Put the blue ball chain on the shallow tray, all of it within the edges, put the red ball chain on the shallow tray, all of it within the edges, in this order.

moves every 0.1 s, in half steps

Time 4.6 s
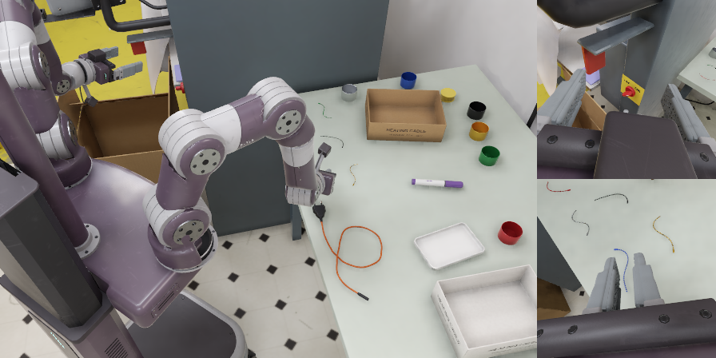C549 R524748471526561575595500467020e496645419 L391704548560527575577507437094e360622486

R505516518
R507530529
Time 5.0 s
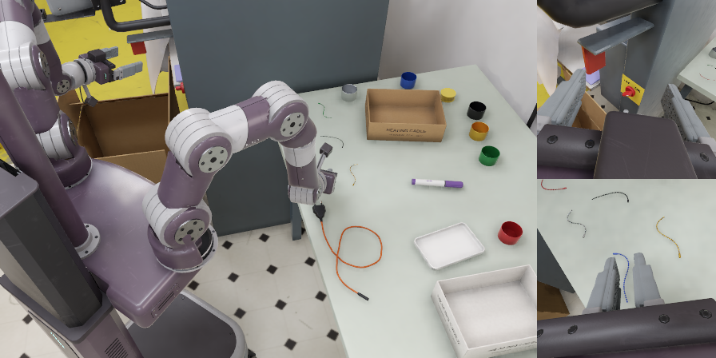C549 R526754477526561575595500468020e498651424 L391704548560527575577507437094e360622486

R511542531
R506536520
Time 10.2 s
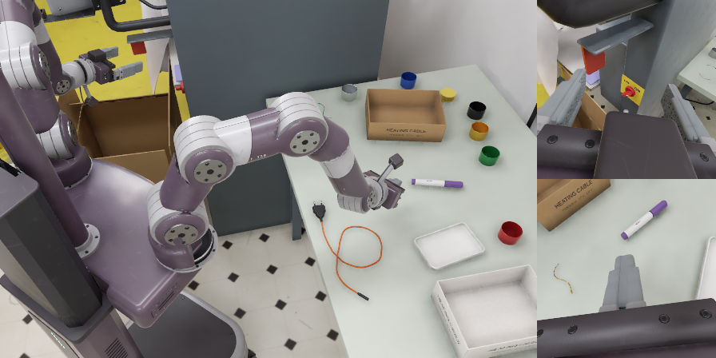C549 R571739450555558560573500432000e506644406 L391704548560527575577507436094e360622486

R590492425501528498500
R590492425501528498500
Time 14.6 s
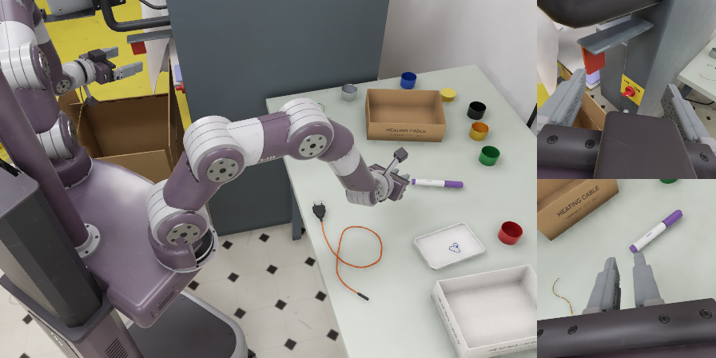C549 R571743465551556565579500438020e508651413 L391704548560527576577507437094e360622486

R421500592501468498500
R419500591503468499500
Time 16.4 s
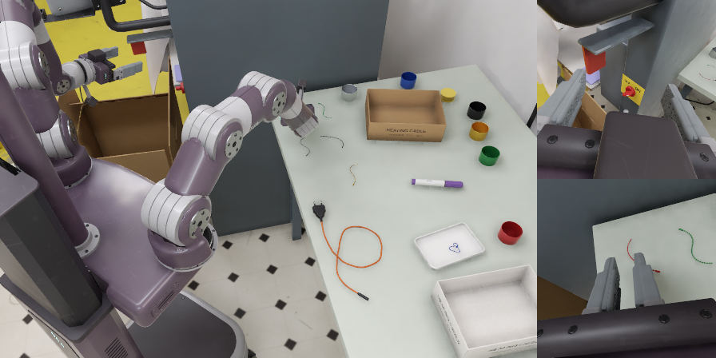C549 R506751538490555583599499512020e488666452 L391704548560527575577507437094e360622485

R497500501502500501500
R501498498
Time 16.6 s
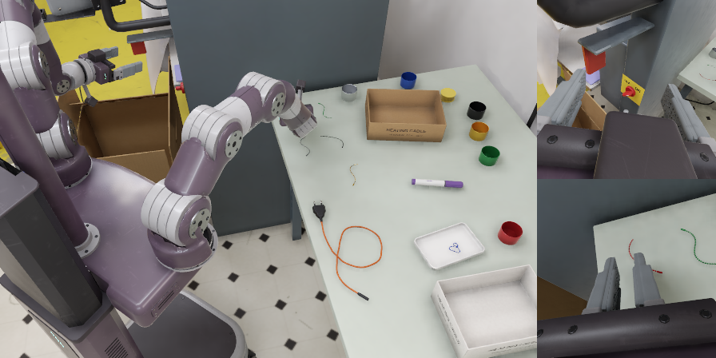C549 R505751539490555583599500512020e488666452 L391704548560527575577507437094e360622486

hold
R501502503
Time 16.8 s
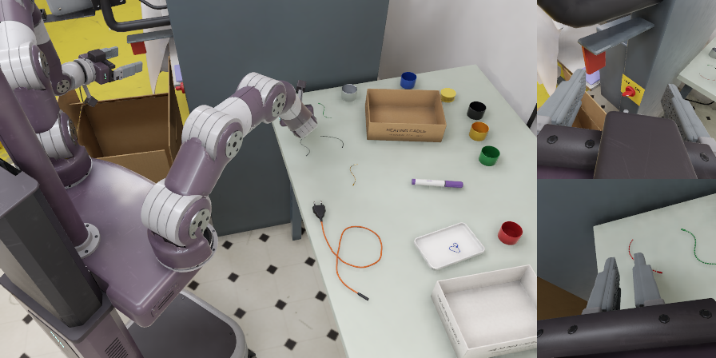C549 R505752539490554583599500512020e488666452 L391704548560527575577507437094e360622486

R498506513
R499514528
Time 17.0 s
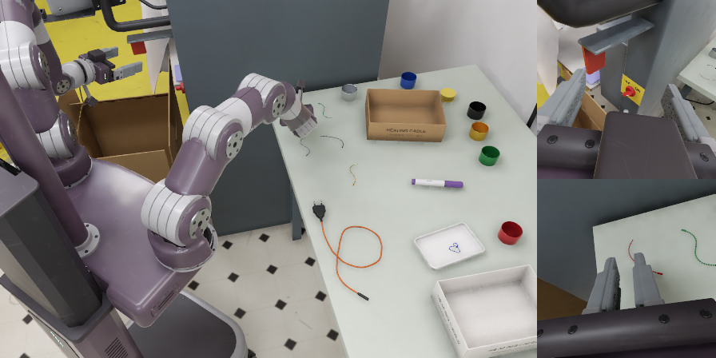C549 R505752540490554583599500512020e488668453 L391704548560527575577507437094e360622486

R497522541
R497528546
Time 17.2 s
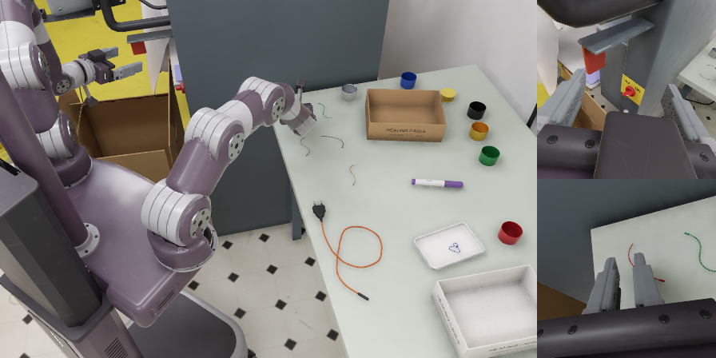C549 R505755545490554583599500512020e487672455 L391704548560527575577507437094e360622486

R496532543
R498532532
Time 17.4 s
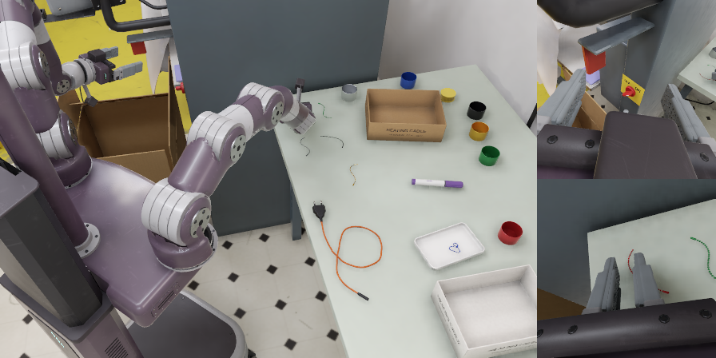C549 R504758550490555583599500512020e487678457 L391704548560527575577507437094e360622485

R500528519
R499522509
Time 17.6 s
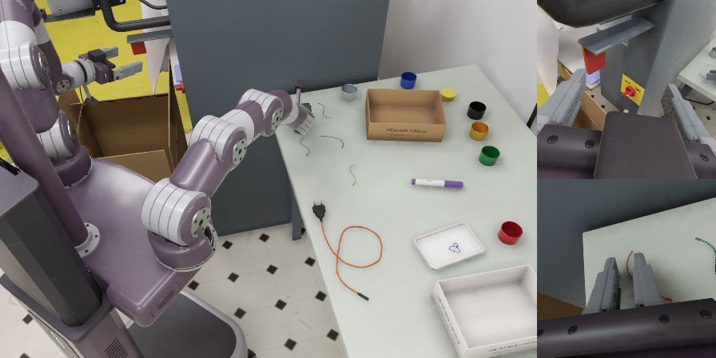C549 R504762552490555583599500512020e486682458 L391704548560527575577507437094e360622485

R498516506
R498510503500500500500
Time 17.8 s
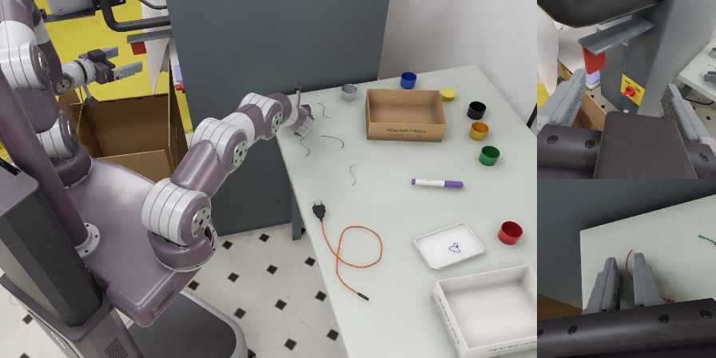C549 R504764553490554583599500512020e486685459 L391704548560527575577507437094e360622485

hold
R498502499
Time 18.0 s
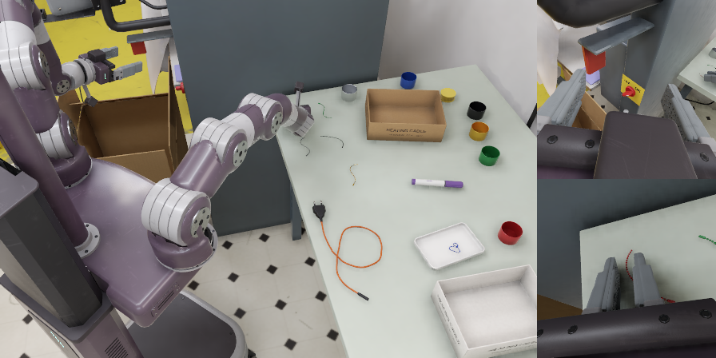C549 R504764553490554583599500512020e486685459 L391704548560527575577507437094e360622486

hold
hold
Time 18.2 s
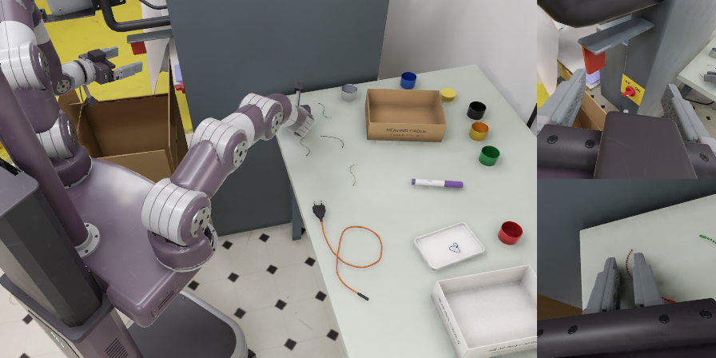C549 R504764553490555583599500512020e486685459 L391704548560527575577507437094e360622486

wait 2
R500500500
hold
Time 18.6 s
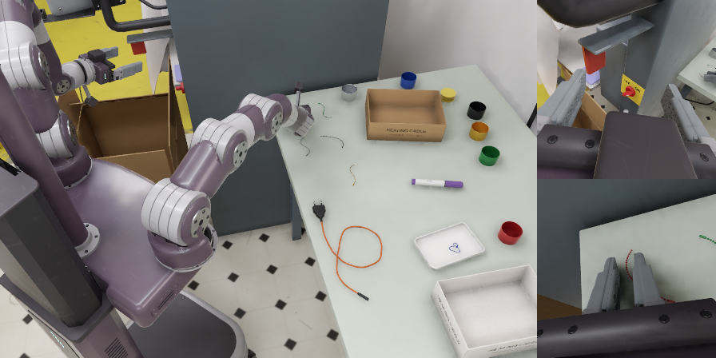C549 R504764553490554583599500512020e486685459 L391704548560527575577507437094e360622486

hold
R500502500
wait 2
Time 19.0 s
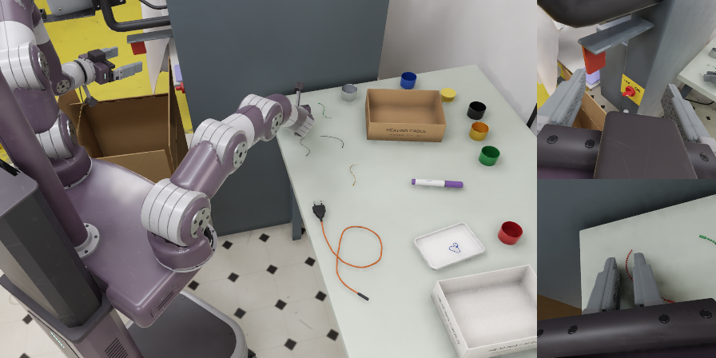C549 R504764553490554583599500512020e486686459 L391704548560527575577507437094e360622486

R498502499500500500480
hold
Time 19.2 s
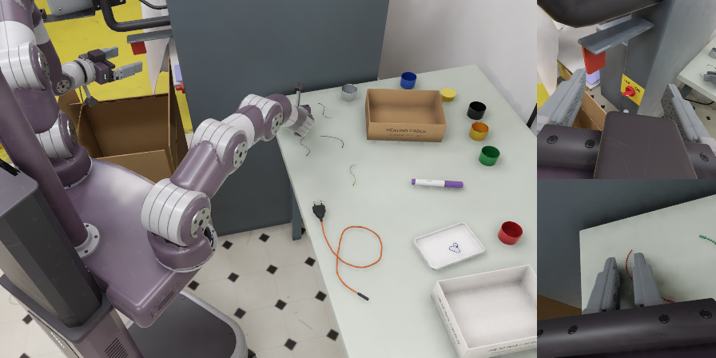C549 R504764553490554583599500512007e486685459 L391704548560527575577507437094e360622486

hold
hold
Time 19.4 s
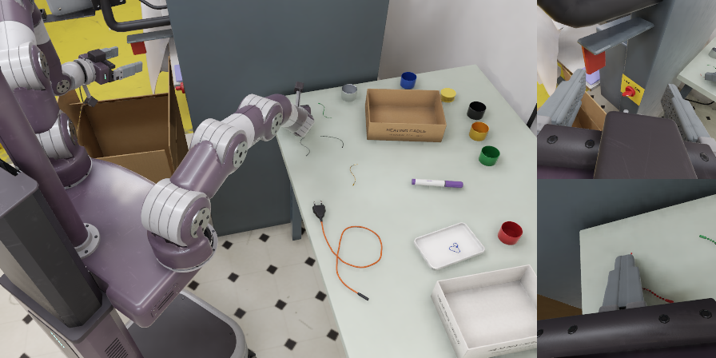C549 R504764553490554583599500512000e486685459 L391704548560527575577507437094e360622486

R500500500
R500496500
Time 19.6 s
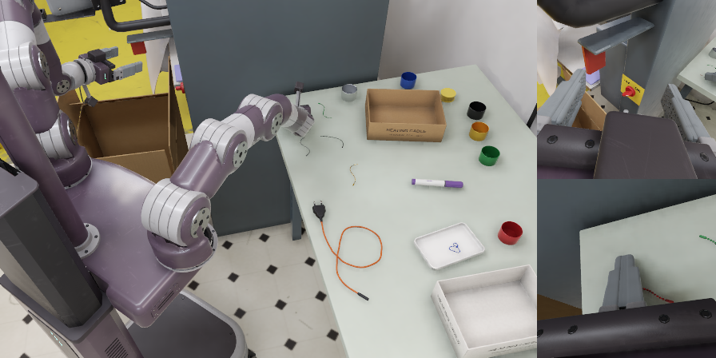C549 R504764553490554583599500512000e486685459 L391704548560527575577507437094e360622486

R500486500
R499468497
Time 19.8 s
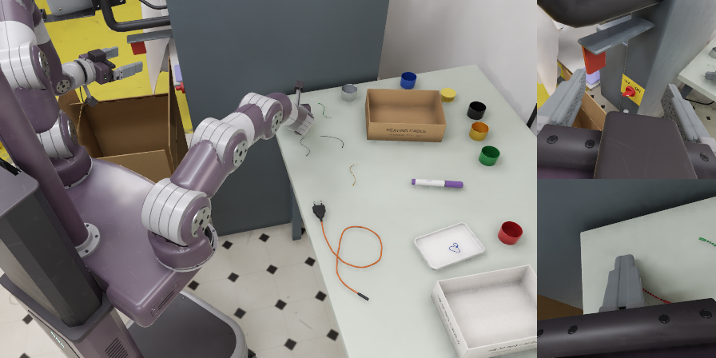C549 R504763553490555583599500512000e486685459 L391704548560527575577507437094e360622486

R498452496
R499434497
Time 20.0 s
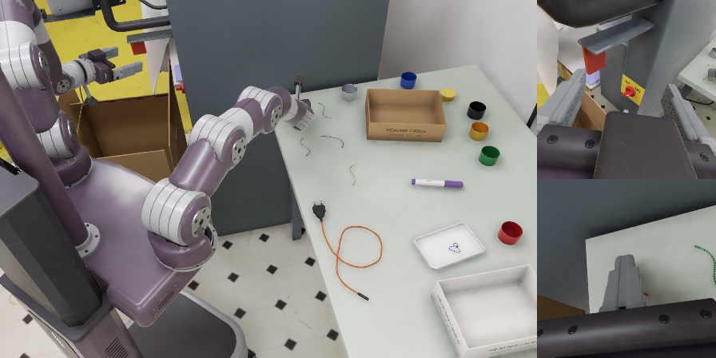C549 R504757553490554583599500512000e486680459 L391704548560527575577507437094e360622486

R502422494
R513422480500504500500
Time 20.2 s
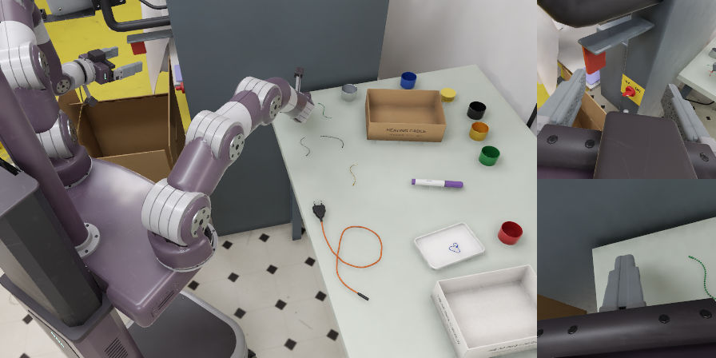C549 R504749552491554583599500512000e486673458 L391704548560527575577507437094e360622486

R524432463500510500500
R535454446500514500500
